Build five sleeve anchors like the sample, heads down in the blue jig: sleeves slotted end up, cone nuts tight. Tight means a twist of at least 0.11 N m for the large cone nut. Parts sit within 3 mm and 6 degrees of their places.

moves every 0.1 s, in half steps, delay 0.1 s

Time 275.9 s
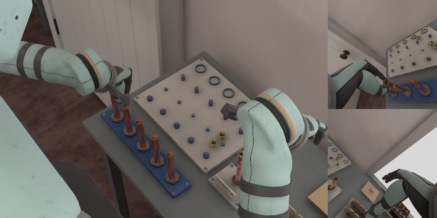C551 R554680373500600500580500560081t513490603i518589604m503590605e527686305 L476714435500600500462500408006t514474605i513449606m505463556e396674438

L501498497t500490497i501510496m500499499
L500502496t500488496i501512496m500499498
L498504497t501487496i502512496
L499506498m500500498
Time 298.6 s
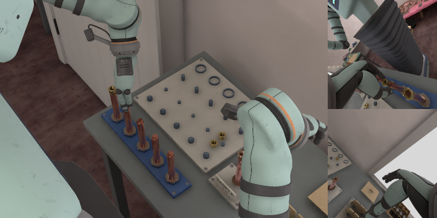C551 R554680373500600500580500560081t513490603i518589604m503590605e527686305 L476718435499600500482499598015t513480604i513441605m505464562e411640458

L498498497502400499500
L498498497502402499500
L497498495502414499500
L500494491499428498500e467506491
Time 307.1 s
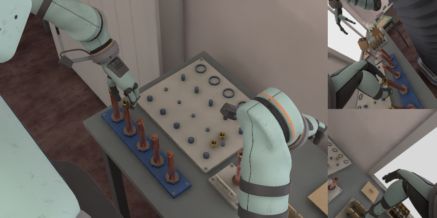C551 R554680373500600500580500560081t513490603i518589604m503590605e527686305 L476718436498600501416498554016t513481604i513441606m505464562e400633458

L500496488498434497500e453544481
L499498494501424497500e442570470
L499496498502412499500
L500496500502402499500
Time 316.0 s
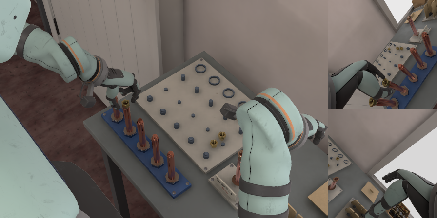C551 R554680373500600500580500560081t513490603i518589604m503590605e527686305 L476718435500600499416499445016t513480604i513440605m506464562e387654448

L501496497503412501500
L498496497503434501500
L497498495503456501500e529554461
L497498495502476503500
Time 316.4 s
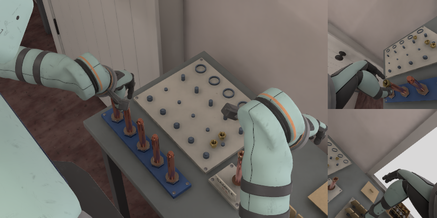C551 R554680373500600500580500560081t513490603i518589604m503590605e527686305 L476718435501600499461500408016t513480604i513440605m506464562e394675436

L501498497501490502500
L501498497
hold
L499496498501500502500
L499496498
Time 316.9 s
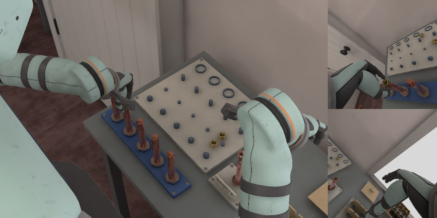C551 R554680373500600500580500560081t513490603i518589604m503590605e527686305 L476718435500600500468500405016t513480604i513440605m506464562e396680433

hold
hold
hold
L500498496500502500500t500496500i500504500
Lt500495500i500505500
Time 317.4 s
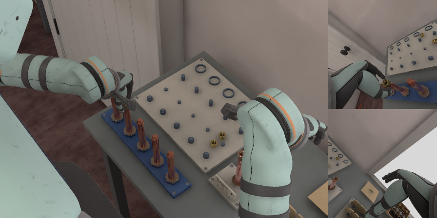C551 R554680373500600500580500560081t513490603i518589604m503590605e527686305 L476718435500600500468500405015t513480604i513440605m506464562e397680433

L499496498500502500500
L499496498500504500500t500496500i500505500
L499498498t500496500i501505500
L499498498500504500500t500496500i501505500
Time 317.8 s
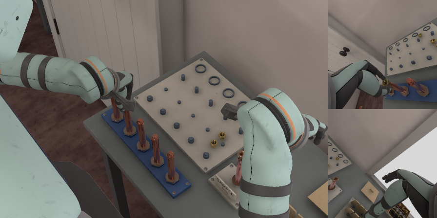C551 R554680373500600500580500560081t513490603i518589604m503590605e527686305 L476718435500600500466500406008t513475604i513446605m506464562e396679434

L499498498500508500500t500501500i500502500
L499498498500516500500t500496499i500504499
L499498498500536500500t501492497i501508497m500500498
L499498498500560500500t501489496i502510496m500500497
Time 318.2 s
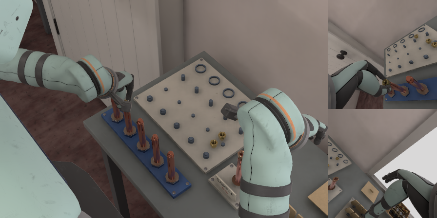C551 R554680373500600500580500560081t513490603i518589604m503590605e527686305 L476718435499600500456500410006t513474605i513448606m506463562e395677436

L499498498499584498500e464398559
L499496498499600498500t500489497i502510497m500500497
L498496497498608501500m500500497
L498498497498610501500
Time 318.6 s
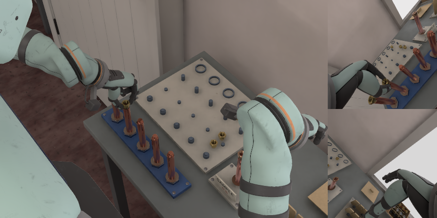C551 R554680373500600500580500560081t513490603i518589604m503590605e527686305 L476719435499600501411500455005t514473604i513448605m506463559e388657447

L499496498497600499500
L499496498497588499500t500491498i501511497m500500497
L499496498497578499500e566420532
L501496502500568500500
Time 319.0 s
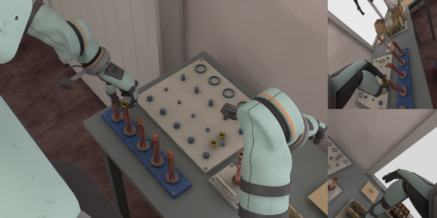C551 R554680373500600500580500560081t513490603i518589604m503590605e527686305 L476719434499600500403499526005t513473604i513448605m506463556e393637455

L502498503502562499500m500499498e533488509
L502498499500562500500
L498498497498576501500
L498498497498596501500
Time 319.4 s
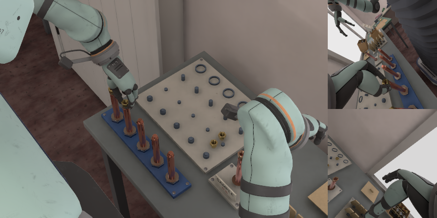C551 R554680373500600500580500560081t513490603i518589604m503590605e527686305 L476719435500600501427499568005t513473604i513448605m506462553e401632458

L500498496500606500500
L503498496500610500500
L501498497501610502500
L501498497501610502500
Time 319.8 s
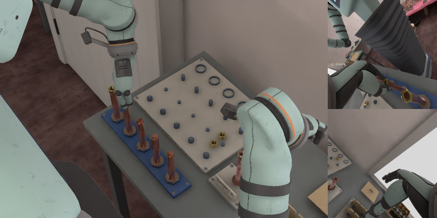C551 R554680373500600500580500560081t513490603i518589604m503590605e527686305 L476719435501600500498500600005t513473604i513448605m506462553e413640458

L499498498501610502500
L498498497503610501500e580502487
L499498498503610501500
L499498498503610501500
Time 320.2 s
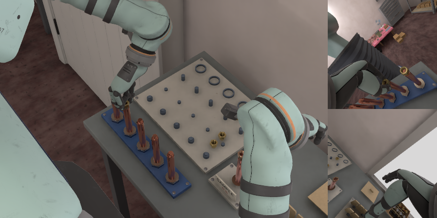C551 R554680373500600500580500560081t513490603i518589604m503590605e527686305 L476719435501600499572500569005t513473605i513449605m506462553e429642456

L499498498503612501500
L499498498503612501500
L500498500504610500500e526498493
L500498500502610499500
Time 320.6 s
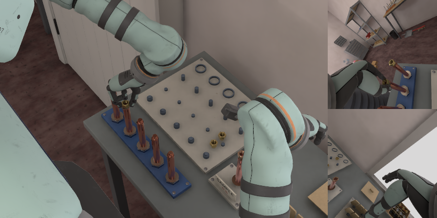C551 R554680373500600500580500560081t513490603i518589604m503590605e527686305 L476719435500600499600500493005t513473605i513449605m506462553e439643454

L499498498502610499500
L499498498502606499500
L499498498502574499500
L499498498502530499500
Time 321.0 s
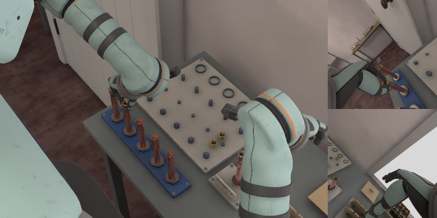C551 R554680372500600500580500560081t513490603i518589604m503590605e527686305 L476719435500600500565500424005t513473605i513449605m506462553e438644454

L499498498500506500500
hold
hold
L499498498500498500500i502509497
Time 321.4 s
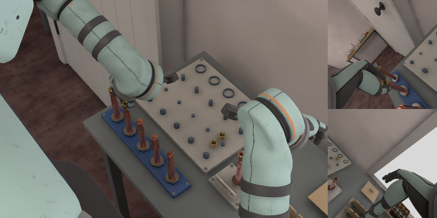C551 R554680373500600500580500560081t513490603i518589604m503590605e527686305 L476719435500600500559500419005t513473605i513449605m506462553e436645454

L499498498500494500500t500496499i501504499
L499498498502486499500t500501500i500499500
L499498498502474499500
L499498498500452500500t500502500i499498500
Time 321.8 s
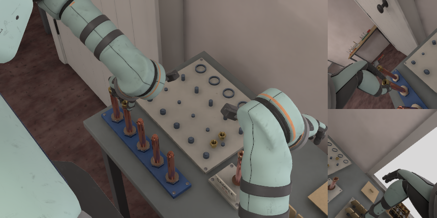C551 R554680373500600500580500560081t513490603i518589604m503590605e527686305 L476719435500600500566500424007t513474605i513447606m506462553e437645454

L499498498500430500500t500502500i499498500
L500496500500414500500t501504500i500496500
L499496498500404500500t500506500i500495500m500502503
L499496498500398500500m500501503
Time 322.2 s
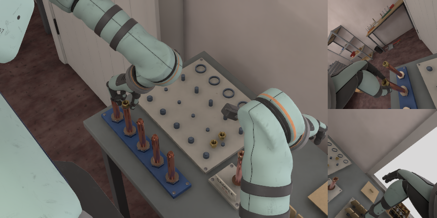C551 R554680373500600500580500560081t513490603i518589604m503590605e527686305 L476719435500600501596500471011t513477605i513444606m506462553e441642453

L497496499500398500500t500502500m500502506
L497496499499400498500m499500505
L499496498499400498500m499500505
L499496498499400498500m500499503
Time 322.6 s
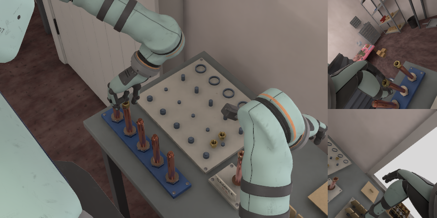C551 R554680373500600500580500560081t513490603i518589604m503590605e527686305 L476719435500600501588500547015t513481605i513441606m505464559e438640455

L497498499499400498500m500500502
L497498499500400500500
L497498499500400500500m500500501
L498496497499400498500
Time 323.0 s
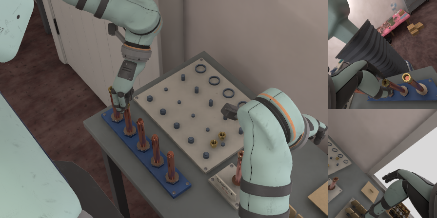C551 R554680373500600500580500560081t513490603i518589604m503590605e527686305 L476719435499600501530500595015t513480605i513441606m505464561e425640457

L498496497499400498500
L498498497501400497500
L497498499502400499500e433474499
L496498497502400499500
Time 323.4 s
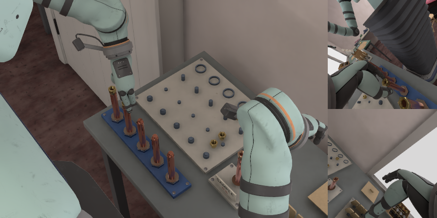C551 R554680373500600500580500560081t513490603i518589604m503590605e527686305 L476719435499600500455499589016t513480605i513441606m505464562e408638458

L498498497502402499500
L499496494501416497500
L500494491498434497500e474498494
L500494488498442497500e452540483
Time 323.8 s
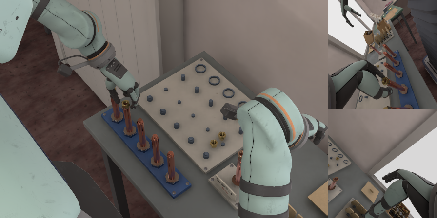C551 R554680373500600500580500560081t513490603i518589604m503590605e527686305 L476719435499600500409499541016t513480605i513441606m505464562e400630458

L499498494500432500500e443572472
L499498498503414501500
L501496502503402498500
L501494502503398498500
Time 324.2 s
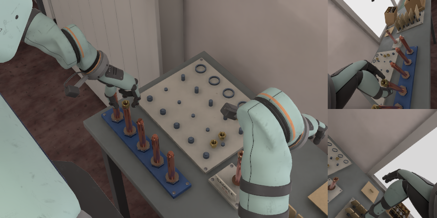C551 R554680373500600500580500560081t513490603i518589604m503590605e527686305 L476719434499600499401499486016t513480605i513441606m505464562e390643453

L502496499502396499500
L501498497502396499500
L501496497503408501500
L498496497504428503500
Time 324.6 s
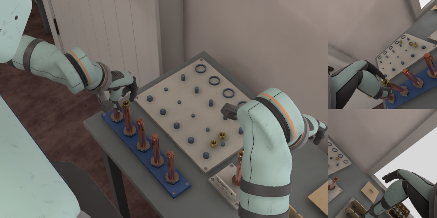C551 R554680373500600500580500560081t513490603i518589604m503590605e527686305 L476719435501600499439499421016t513480605i513441606m505464562e390665443

L498498497504452503500e532558459
L500498496503472501500
L500498496501486502500
hold
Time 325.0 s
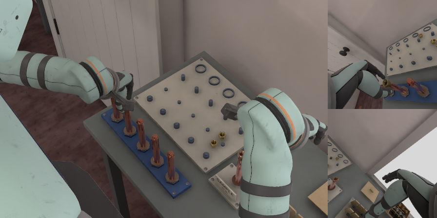C551 R554680373500600500580500560081t513490603i518589604m503590605e527686305 L476718435501600500468500405016t513480605i513441606m505464562e396678435

hold
hold
hold
L499498498500502500500t500497500i500504500
Lt500494500i500506500
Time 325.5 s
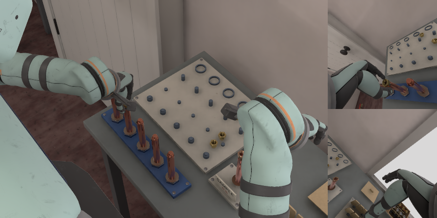C551 R554680373500600500580500560081t513490603i518589604m503590605e527686305 L476719435500600500468500405015t513480605i513441606m505464562e397679434

L499496498500504500500i500506500
L499496498t500495500i501507500
L499498498500504500500t500495500i501507500
L499498498500504500500t500497500i501507500
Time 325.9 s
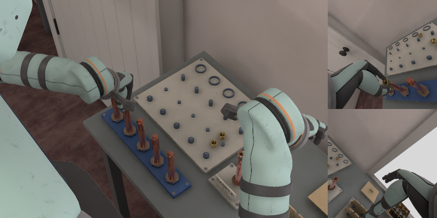C551 R554680373500600500580500560081t513490603i518589604m503590605e527686305 L476719435500600500466500406007t513475605i513447606m505464562e396678434

L499496498500508500500t500496498i500505498
L499498498500516500500t500491497i501509496m500500498
L499498498500530500500t501485495i502513494m500500497
L499496498500544500500
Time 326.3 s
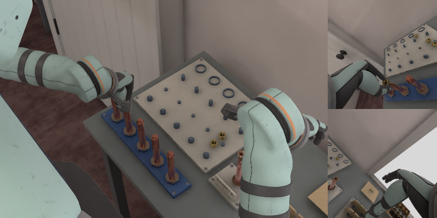C551 R554680373500600500580500560081t513490603i518589604m503590605e527686305 L476719435499600500457500410005t513474604i513449605m505464561e395676436

L499496498499544498500i502513495m500500497e479442537
L499496498499538498500m500500497
L499496498500534500500
L499496498500530500500
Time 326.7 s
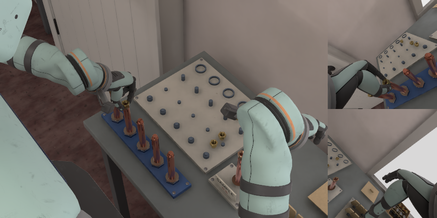C551 R554680373500600500580500560081t513490603i518589604m503590605e527686305 L476719435500600500431500427005t514474604i513449605m506464558e391665443

L499496498500518500500m500500497
hold
hold
L500496496t499483494i503516494m500499498
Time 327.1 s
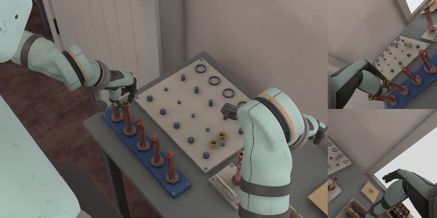C551 R554680373500600500580500560081t513490603i518589604m503590605e527686305 L476719435500600500424500435005t515474604i513449605m506463555e389661445

L500496496500504500500t500475489i505524488
L499496498500512500500t501472487i506527486
L499496498500518500500
L500496496499522498500i506528486
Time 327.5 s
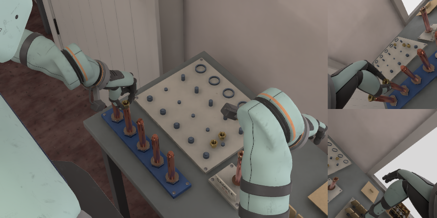C551 R554680373500600500580500560081t513490603i518589604m503590605e527686305 L476719435500600500420500440004t515473604i513450605m506462553e389659446

L499496498499526498500
L499496498500526500500
L499496498500526500500
L501496497500526500500
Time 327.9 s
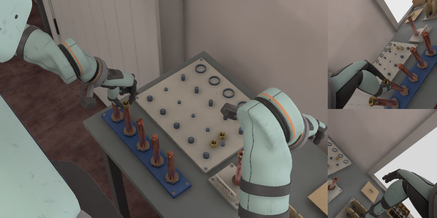C551 R554680373500600500580500560081t513490603i518589604m503590605e527686305 L476719435500600500410500456004t515472604i513449605m506462553e387654448

L500496496500524500500
L498496497500522500500t498473488i506528485
L499496498500518500500
L499496498500516500500
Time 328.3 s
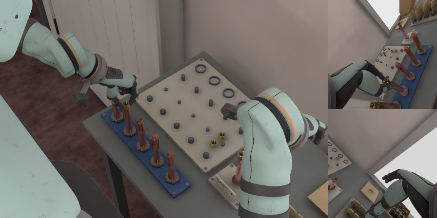C551 R554680373500600500580500560081t513490603i518589604m503590605e527686305 L476719435500600500404500472004t516472604i513449605m506462553e387649450

L501496497500514500500
L500496496500512500500
L498496497500510500500
hold
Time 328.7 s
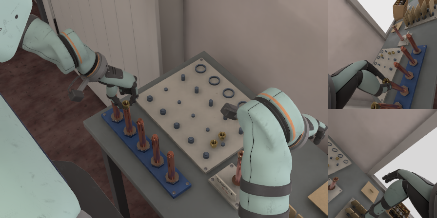C551 R554680373500600500580500560081t513490603i518589604m503590605e527686305 L476719435500600500402500482004t516472604i513449605m506462553e387647451

L501496497500504500500t497474488i506529485
hold
L498496497500504500500
Lt496473488
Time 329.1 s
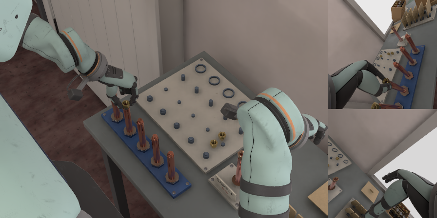C551 R554680373500600500580500560081t513490603i518589604m503590605e527686305 L476719435500600500401500484004t516472604i513449605m506462553e388646451

hold
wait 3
L500496496t495473487i506529484
hold
hold
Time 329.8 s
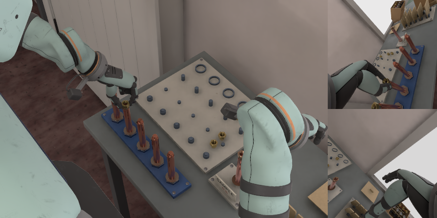C551 R554680373500600500580500560081t513490603i518589604m503590605e527686305 L476719435500600500401500485004t516472604i513449605m506462553e388646451

hold
L501496497501502502500
L501496497500504500500
L500496496500504500500
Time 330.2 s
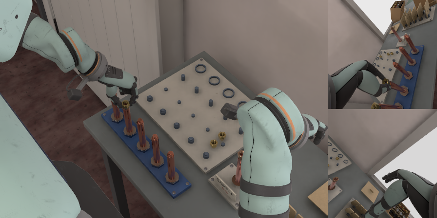C551 R554680373500600500580500560081t513490603i518589604m503590605e527686305 L476719435500600500401500485004t514472604i513449605m506462553e388646451

L498496497
hold
hold
L500496496500504500500
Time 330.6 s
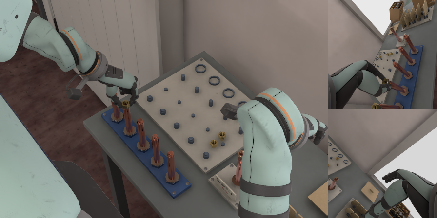C551 R554680373500600500580500560081t513490603i518589604m503590605e527686305 L476719435500600500401500487004t514472604i513449605m506462553e388645452

L500496496500506500500
hold
hold
L499496498500504500500
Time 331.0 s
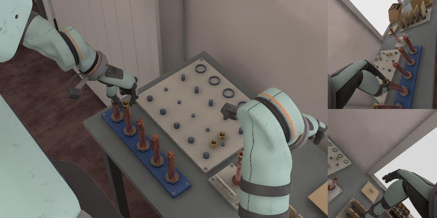C551 R554680373500600500580500560081t513490603i518589604m503590605e527686305 L476719435500600500401500489004t514472604i513449605m506462553e388645452

L499496498500506500500t496474487
hold
hold
L500496496500504500500
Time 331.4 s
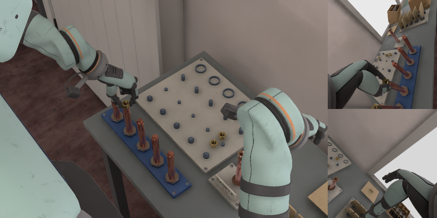C551 R554680373500600500580500560081t513490603i518589604m503590605e527686305 L476719435500600500400500491004t514473604i513449605m506462553e388644452

L500496496500506500500
hold
hold
L498496497500504500500
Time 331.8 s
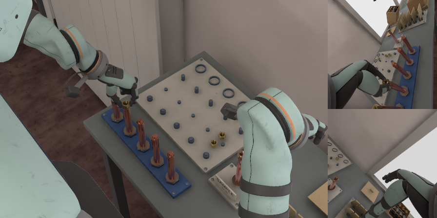C551 R554680373500600500580500560081t513490603i518589604m503590605e527686305 L476719435500600500400500493004t514473604i513449605m506462553e389644452

L498496497500506500500
hold
hold
Lt498480492i504523489
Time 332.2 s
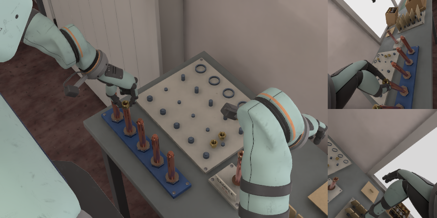C551 R554680373500600500580500560081t513490603i518589604m503590605e527686305 L476719435500600500400500495004t514473604i513449605m506462553e389643452

L501496497501498502500t498493498i501508498
L500496496501494502500t500501500i500499500
L498496497500492500500t499501500i499499500
L498494497500492500500t499502500i500498500
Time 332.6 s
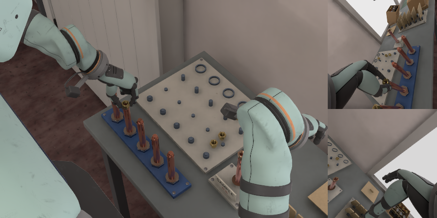C551 R554680373500600500580500560081t513490603i518589604m503590605e527686305 L476719435500600500400500492006t515474604i513447606m506462553e389644452

L501494497502492499500t499502500i500498500
L501490497t499505500i500495500m500500501
L498486497t499506500i500494499m500501504
L499486498t499505500m500501503
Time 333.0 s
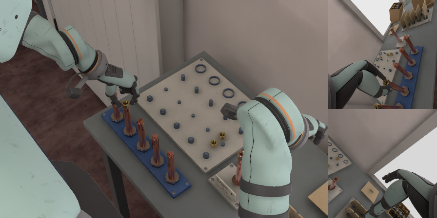C551 R554680373500600500580500560081t513490603i518589604m503590605e527686305 L476718435500600500401500487011t514477604i513444606m506463554e388645452

L501488497m500501506
Lt499501500i500499500m500500505
Lm500500505
L499496498
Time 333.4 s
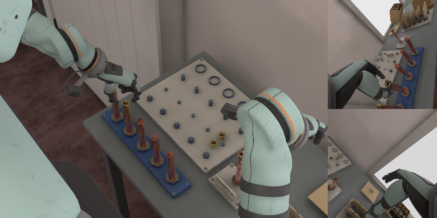C551 R554680373500600500580500560081t513490603i518589604m503590605e527686305 L476716435500600500401500487016t513481604i513440605m506464560e388643452

hold
L499496498500494500500
L501498497498462501500e502526495
L502498499500436500500
